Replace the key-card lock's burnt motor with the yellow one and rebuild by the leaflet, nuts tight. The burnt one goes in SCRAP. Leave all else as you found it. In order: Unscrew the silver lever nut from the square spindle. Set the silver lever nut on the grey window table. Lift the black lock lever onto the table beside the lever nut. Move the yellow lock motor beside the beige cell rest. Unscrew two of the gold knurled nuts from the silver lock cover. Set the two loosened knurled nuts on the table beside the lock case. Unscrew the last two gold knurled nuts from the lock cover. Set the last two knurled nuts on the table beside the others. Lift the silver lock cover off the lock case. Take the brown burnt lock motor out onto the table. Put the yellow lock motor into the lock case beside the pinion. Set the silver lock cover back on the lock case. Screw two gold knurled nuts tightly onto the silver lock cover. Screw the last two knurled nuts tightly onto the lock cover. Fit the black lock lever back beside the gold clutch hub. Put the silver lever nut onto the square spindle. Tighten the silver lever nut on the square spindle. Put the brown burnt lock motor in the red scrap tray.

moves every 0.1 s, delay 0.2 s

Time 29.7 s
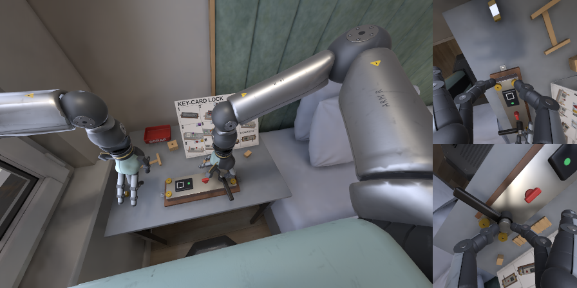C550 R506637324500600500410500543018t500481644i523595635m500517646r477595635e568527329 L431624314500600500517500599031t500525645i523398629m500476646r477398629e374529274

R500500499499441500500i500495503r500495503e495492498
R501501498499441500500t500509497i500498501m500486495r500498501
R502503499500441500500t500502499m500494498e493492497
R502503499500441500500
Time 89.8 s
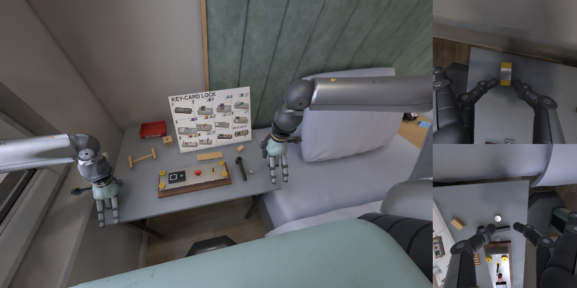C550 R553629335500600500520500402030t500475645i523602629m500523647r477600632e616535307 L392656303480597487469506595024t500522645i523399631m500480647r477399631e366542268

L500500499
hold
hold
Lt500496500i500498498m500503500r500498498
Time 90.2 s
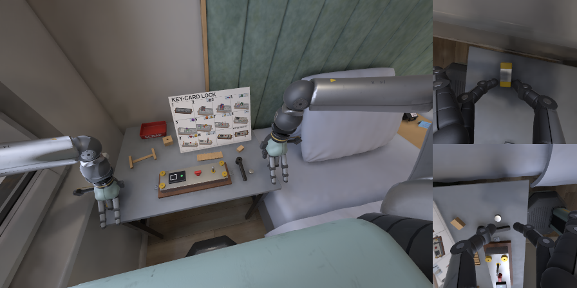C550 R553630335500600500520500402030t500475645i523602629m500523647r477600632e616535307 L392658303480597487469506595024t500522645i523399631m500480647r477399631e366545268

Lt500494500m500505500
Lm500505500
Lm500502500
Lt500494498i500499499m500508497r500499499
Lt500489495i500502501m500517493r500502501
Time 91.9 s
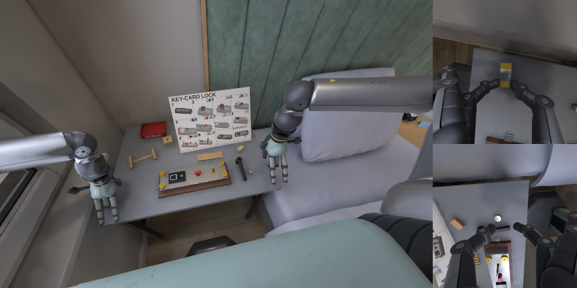C550 R553630335500600500520500402030t500475645i523602629m500523647r477600632e616536307 L392652303480597488469506595014t500517644i523412641m500485646r477412641e365543266

L500499499
hold
Li500497498r500497498
hold
Li500497498r500497498
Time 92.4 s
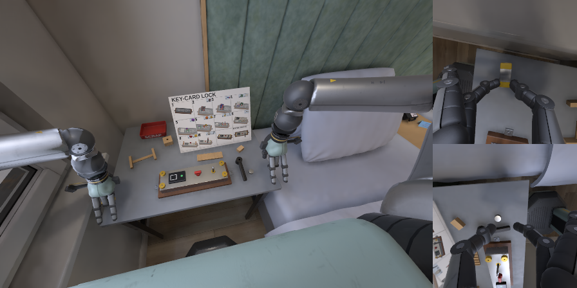C550 R553630335500600500520500402030t500475645i523602629m500523647r477600632e616535307 L392650303480597487469506595014t500517644i523413641m500485646r477413641e365541265

Li500497498r500497498
Li500497498r500497498
Li500497498r500497498
Li500497498r500497498
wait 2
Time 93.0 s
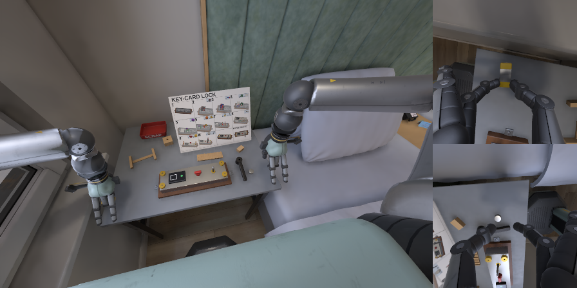C550 R553630335500600500520500402030t500475645i523602629m500523647r477600632e616536307 L392650303480597487469506595014t500517644i523407637m500485646r477407637e365541265

hold
L500489499
L500479501
L503470506e504483501
L507467514e511474509
L512476528500500500500e520477523
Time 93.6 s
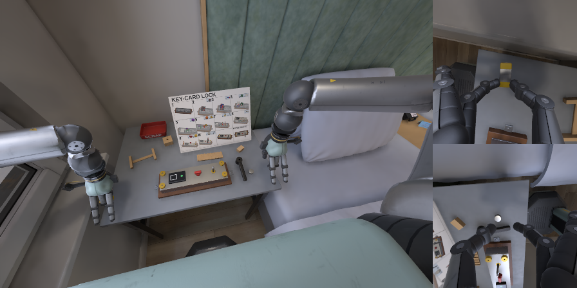C550 R553630335500600500520500402030t500475645i523602629m500523647r477600632e616536307 L392645303480597487469506595014t500517644i523406637m500485646r477406637e365539264

L516490541e526489535
L518498546e530497540
L518500546
L519499545
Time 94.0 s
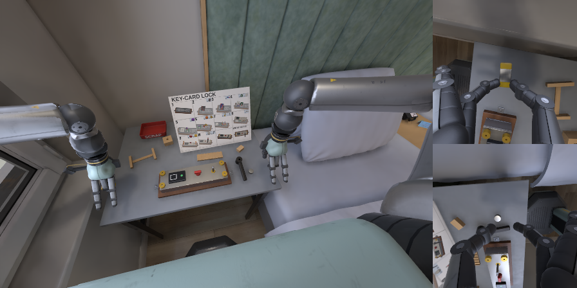C550 R553629335500600500520500402030t500475645i523602629m500523647r477600632e616535308 L396635315480597487469506595014t500517644i523406637m500485646r477406637e372531273

L519499545
L518499546
L518499546
L517499542
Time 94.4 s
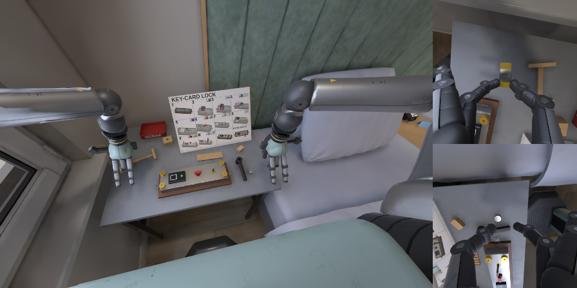C550 R553630335500600500520500402030t500475645i523602629m500523647r477600632e616535307 L405636335480597487469507595014t500517644i523406637m500485646r477406637e386532288

L515498536
L508498521
L502499506
hold
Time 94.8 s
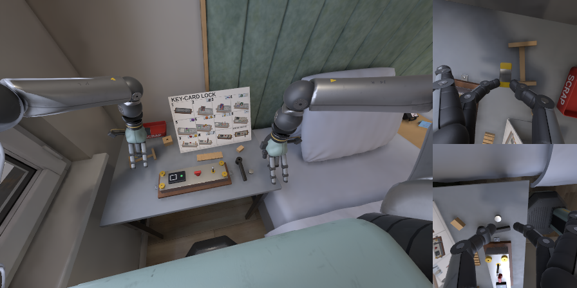C550 R553630335500600500520500402030t500475645i523602629m500523647r477600632e616535307 L412636353481597486469507595014t500517644i523406637m500485646r477406637e402535299

L499499498501500500500
hold
hold
B507505500
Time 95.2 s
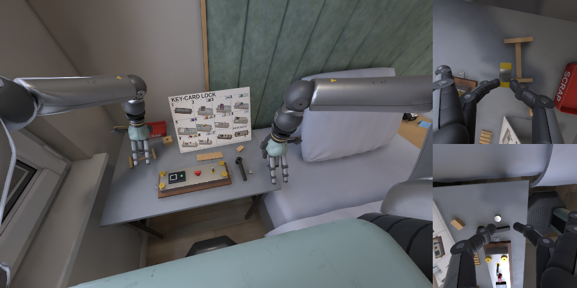C550 R553630335500600500520500402030t500475645i523602629m500523647r477600632e616535307 L413636355480597487469506595014t500517644i523406637m500485646r477406637e404536301

B519513500
B527518500
B524516500
B515510500
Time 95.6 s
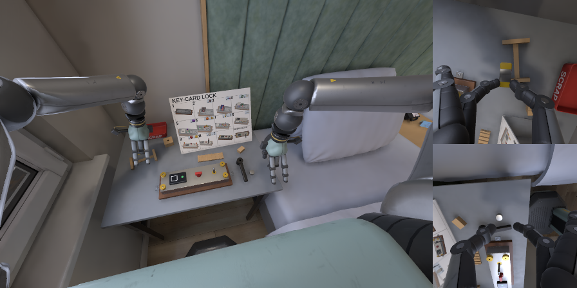C550 R552630336499600500520501402030t500475645i523602629m500523647r477600632e614536309 L412635356480597488469505595014t500517644i523406637m500485646r477406637e402536302

hold
hold
hold
hold
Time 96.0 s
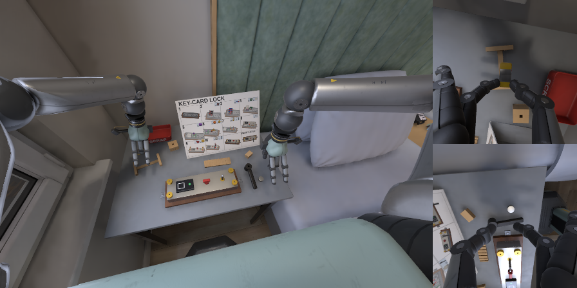C551 R554630334500600499520499402030t500475645i523602629m500523647r477600632e618535305 L414636354481597487469507595014t500517644i523406637m500485646r477406637e405535299

hold
hold
hold
hold
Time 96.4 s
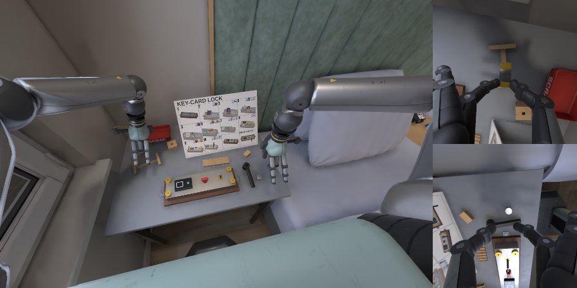C550 R553630335499600500520500402030t500475645i523602629m500523647r477600632e616535307 L413636355480597487469506595014t500517644i523406637m500485646r477406637e404536301

hold
L510499497e508497503
L522500495500501500500e513493504
L534499492500509499500e511493503
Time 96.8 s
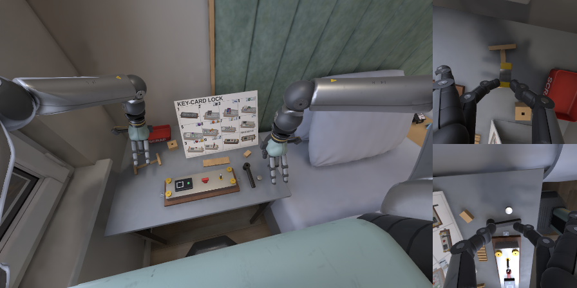C550 R553630335499600500520500402030t500475645i523602629m500523647r477600632e616535307 L413635355480597487469506595014t500517644i523406637m500485646r477406637e404536301

L540499489501519497500e508493502
L542499488501532496500e505489499
L541500488501542495500e503492499
L542499489501546496500e504493500
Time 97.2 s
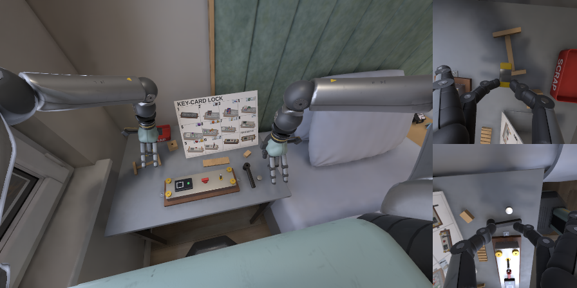C550 R553630335499600500520500402030t500475645i523602629m500523647r477600632e616535307 L426636352481598491483506598014t500517644i523406637m500485646r477406637e407532301

L541500489502547498500e509491501
L542499490503548500500
L541500489503548502500
L541503489503547504500
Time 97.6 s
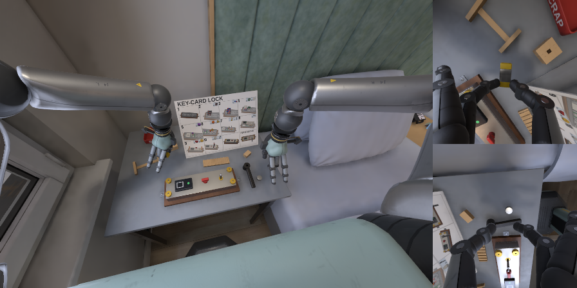C550 R553630335500600500520500402030t500475645i523602629m500523647r477600632e616535307 L445636348484599505548504588014t500517644i523406637m500485646r477406637e410527301

L538510489503545505500
L528525491503534504500
L517537494502520503500
L508537497501508501500e508533511
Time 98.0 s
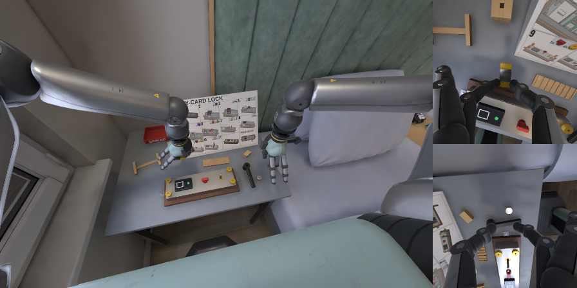C550 R553630335499600500520500402030t500475645i523602629m500523647r477600632e616535307 L462638344487597520593506535014t500517644i523406637m500485646r477406637e418524303

L502530499e498536508
L498522499e494527504
L498515498e500518503
L499509498e502510502
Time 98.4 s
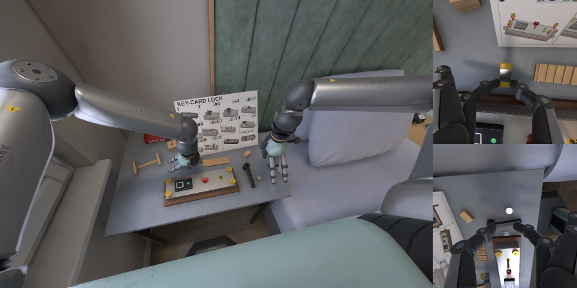C550 R553630335499600500520500402030t500475645i523602629m500523647r477600632e616535307 L467653343488596524598508518014t500517644i523406637m500485646r477406637e422536307

L500506499e501506501
Le502505501
hold
hold
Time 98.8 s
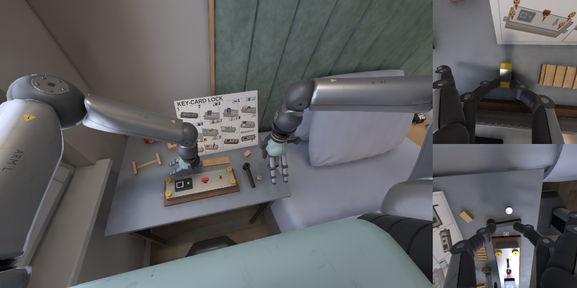C550 R553630335499600500520500402030t500475645i523602629m500523647r477600632e616535307 L467658343488596524598507518014t500517644i523406637m500485646r477406637e422541308

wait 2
Lt500493498i500498499m500511496r500498499
Lt500499500i500499500m500501500r500499500
Lt500501500m500499500
hold
Lt500501499i500500501m500500499r500500501
